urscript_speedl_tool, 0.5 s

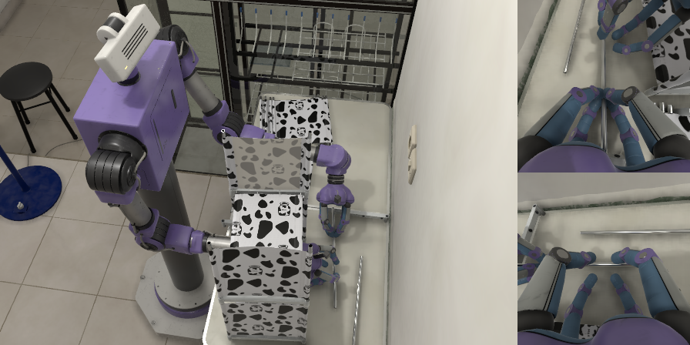R 175 1690 832, 70 71 11, -54 62 -57, 47, tips 0 -33 179, 33 0 179, 0 33 179, -33 0 179. L 204 1696 983, -4 71 -70, -73 -50 -46, 7, tips 0 9 178, 9 -1 178, 1 -17 178, -17 1 179. Camera 1743, -3 80 60, 100 4 0

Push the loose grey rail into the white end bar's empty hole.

speedl(in_tool([0.006, 0.004, 0.001, -0.02, 0.02, 0.00]), a=5) # right
rq_move(194) # right
set_thumb([0.000, 0.000, 0.000]) # right
set_index([0.000, 0.000, 0.000]) # right
set_middle([0.000, 0.000, 0.000]) # right
set_ring([0.000, 0.000, 0.000]) # right
speedl(in_tool([0.035, 0.033, 0.008, -0.02, 0.01, 0.02]), a=5) # left
rq_move(255) # left
set_thumb([0.000, 0.000, 0.000]) # left
set_index([0.000, 0.000, 0.000]) # left
set_middle([0.000, -0.001, 0.002]) # left
set_ring([0.000, 0.000, 0.000]) # left
